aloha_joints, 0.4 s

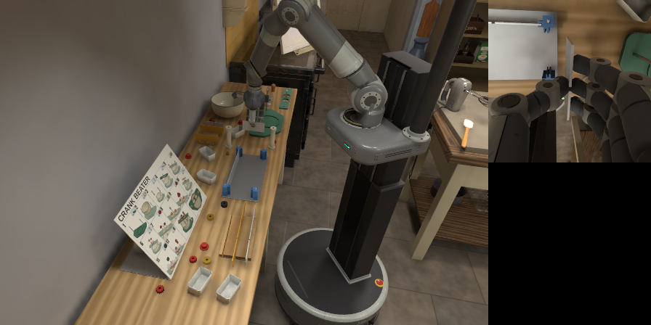R joints 23 40 -37 117 27 36 27, 327 -410 196, -4 -10 -99, -50 -86 10, 0, tips 0 -11 175, 30 9 177, 0 9 177, -30 9 177. Torso joints 930. Base. Camera 847 910 1036, -27 -75 -61, -94 33 1
[0.401, 0.699, -0.643, 2.045, 0.468, 0.624, 0.480, 0.00, 0.000, -0.011, 0.175, 0.030, 0.009, 0.177, 0.000, 0.009, 0.177, -0.030, 0.009, 0.177, 0.930, 0.000, 0.000, 0.000]

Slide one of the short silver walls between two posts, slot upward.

[0.463, 0.616, -0.536, 2.305, 0.623, 0.372, 0.403, 0.00, 0.000, 0.008, 0.165, 0.030, -0.002, 0.172, 0.000, -0.001, 0.173, -0.030, -0.002, 0.172, 0.930, 0.000, 0.000, 0.000]
